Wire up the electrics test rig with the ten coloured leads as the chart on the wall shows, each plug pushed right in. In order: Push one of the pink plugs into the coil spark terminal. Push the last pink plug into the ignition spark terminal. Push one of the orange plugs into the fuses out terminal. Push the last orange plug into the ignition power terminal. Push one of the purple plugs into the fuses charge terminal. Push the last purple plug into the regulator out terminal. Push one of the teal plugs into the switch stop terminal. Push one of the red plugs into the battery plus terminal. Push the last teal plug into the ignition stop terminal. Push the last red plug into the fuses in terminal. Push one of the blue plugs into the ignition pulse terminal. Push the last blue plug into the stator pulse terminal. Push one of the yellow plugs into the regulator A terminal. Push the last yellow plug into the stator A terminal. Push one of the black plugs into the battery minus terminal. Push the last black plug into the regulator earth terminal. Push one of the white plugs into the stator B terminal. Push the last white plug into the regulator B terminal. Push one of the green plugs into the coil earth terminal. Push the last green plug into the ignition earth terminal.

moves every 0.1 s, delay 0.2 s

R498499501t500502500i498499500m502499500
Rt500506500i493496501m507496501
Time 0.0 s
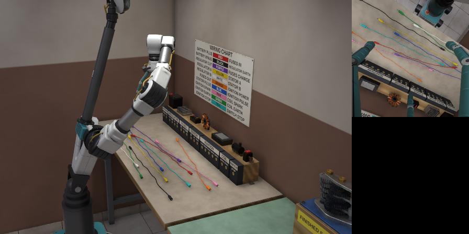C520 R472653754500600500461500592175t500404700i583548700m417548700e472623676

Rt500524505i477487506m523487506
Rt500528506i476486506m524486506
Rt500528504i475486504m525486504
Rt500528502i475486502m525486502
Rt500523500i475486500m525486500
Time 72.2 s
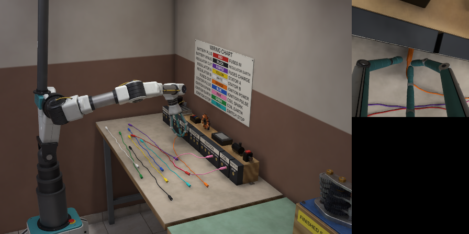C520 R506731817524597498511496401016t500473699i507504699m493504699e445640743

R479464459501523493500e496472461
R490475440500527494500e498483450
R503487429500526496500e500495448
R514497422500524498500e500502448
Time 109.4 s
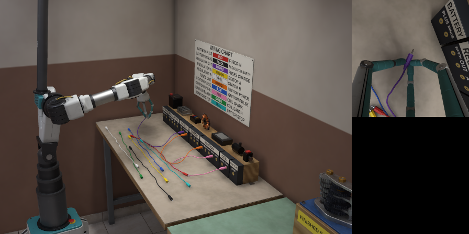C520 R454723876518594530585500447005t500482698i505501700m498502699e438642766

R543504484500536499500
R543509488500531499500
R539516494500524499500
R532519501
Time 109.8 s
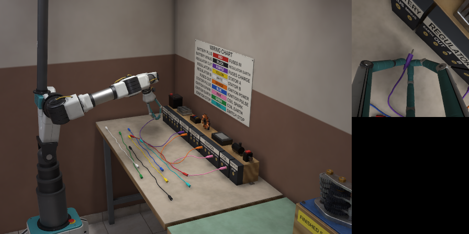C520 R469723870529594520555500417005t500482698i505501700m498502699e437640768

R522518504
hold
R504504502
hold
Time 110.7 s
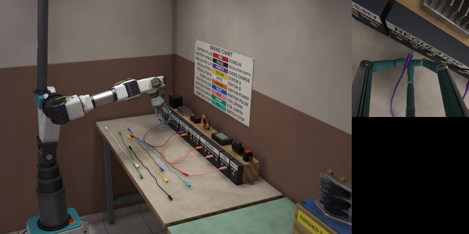C520 R483730869533593513537500407005t500482698i505501700m498502699e435646774

R509500505500503500500
R511500506
R512500505
R506501503502500495500t500521493i468483482m527484485
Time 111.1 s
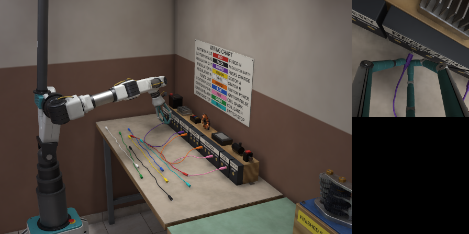C520 R484730870534593512533500406004t500482698i505501700m498502698e434648776

R500502501503500492500t500524491i465481479m531482481
R498501499503500492500t500527489i462479476m535480478
Rt500528489i460478475m536479477
hold
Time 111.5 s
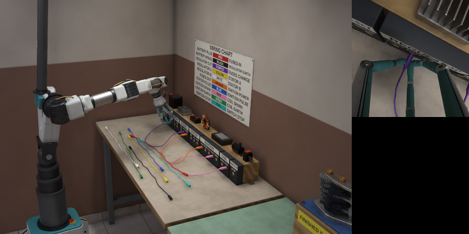C520 R486731871536592513533500406004t500482698i504501700m497501699e434648777

hold
hold
Rt500496500i490495494m505496497
Rt500490500i503503499m495503501
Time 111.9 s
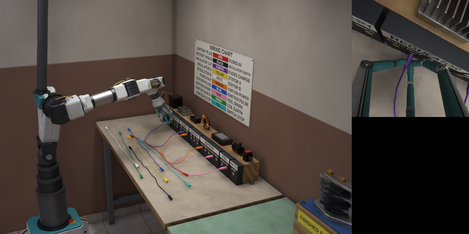C520 R486731871540591514533500406003t500483697i504502700m498502698e434647776

Rt500489500m495503501
Rt500491500
Rt500500501
hold
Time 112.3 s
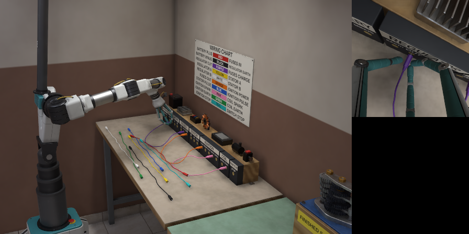C520 R487731871540591514533500406016t500472697i507504699m493504699e434647776

Rt500503501
Rt500501501
hold
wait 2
R495498500497507505500t500502500i498499500m502499500
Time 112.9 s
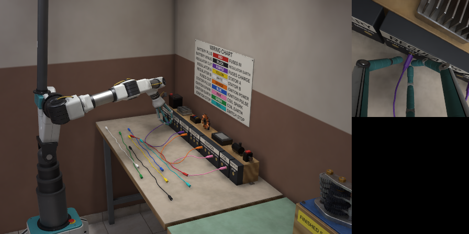C520 R487731871540591514533500406016t500473699i507504699m493504699e434647776

R492498501495514510500t500504500i496498500m504497500
R489498502493518514500t500504500m504497500
R488499502494519515500t500504500i496498500m504498500
R490498501496514511500t500504501m501500500
R492498500498508507500t500504500i499500499
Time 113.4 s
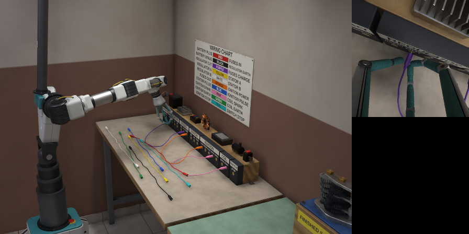C520 R485731870533594506522499402010t500477699i505503700m495503700e430650782

Rt500505500
R497499499t500506500m501500499
hold
Rt500501500m502498499
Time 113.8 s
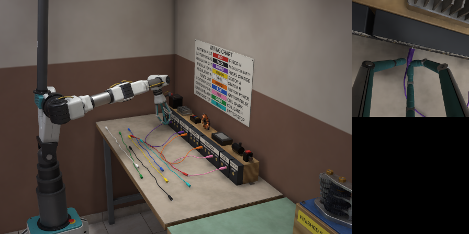C520 R482731870524597499510497401007t500482699i506503700m495503700e425655790

Rt500505498i493496497m508495497
Rt500511496i486492494m515491494
R499497499t500515495i481489492m519488491
R500496499t500511496i485492494m516491493
R504496499
R507497500t500512496i484492493m517490492
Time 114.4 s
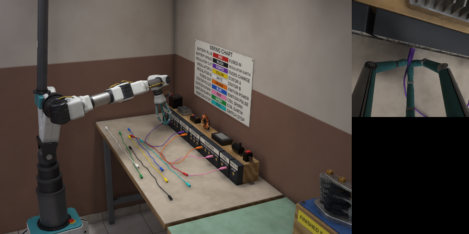C520 R482731870523597499510497401002t500487699i505502699m497502700e424655790

R511498501t500513495i482490491m519489490
R513498501t500515494i480489490m522487489
R511499500i480488490e475522524
R509498498e483520516
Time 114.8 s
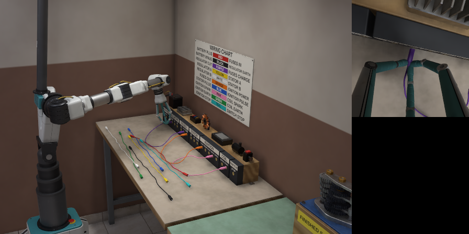C520 R483731870523597499511497401002t500488699i504503699m496503700e422657793

R509497498e491514506
Re496509502
Rm524485488
hold
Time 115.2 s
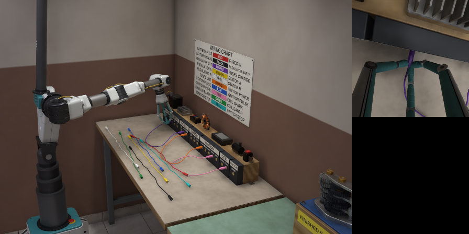C520 R484731871522598499511496401002t500489697i502504699m495504700e416662799

hold
Rt500495499i505499501m498499499
Rt500497499
Rt500497499
Rt500495500i506498501
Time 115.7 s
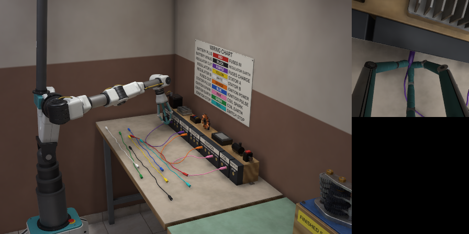C520 R484731871522598499511496401003t500489697i502505699m494505701e416663799

Rt500495500i509496501
Rt500494500i507496500m503496498
R499498497500500499500t500492501m503495498
Ri505499500m504495498
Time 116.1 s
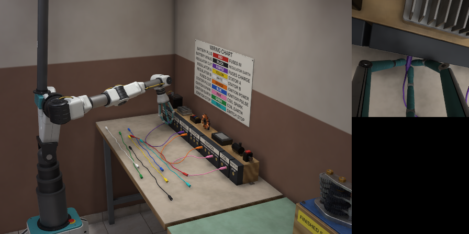C520 R487731871523597499510497401012t500482696i508504700m492505700e416663799

Rt500499501i505500500m504496498
R498498497
hold
hold
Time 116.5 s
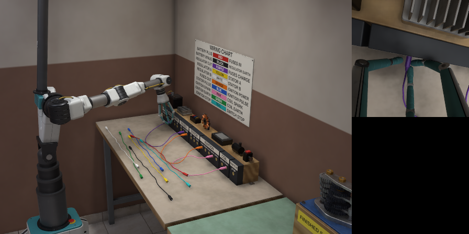C520 R487731871524597499510497401015t500475698i507503699m492504700e416663799

hold
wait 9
R496500495t500501502i497499501m500501500
R493500493
R492500493t500502501
